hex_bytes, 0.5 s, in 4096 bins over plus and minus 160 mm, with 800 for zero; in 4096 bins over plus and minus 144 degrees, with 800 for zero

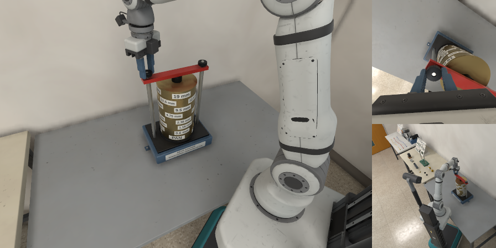R -121 337 583, 0 100 0, 51 0 86, 33. Base. Camera 1489, 2 70 71, 100 -3 0

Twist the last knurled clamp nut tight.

8007FC8047FF800B93D66800800800
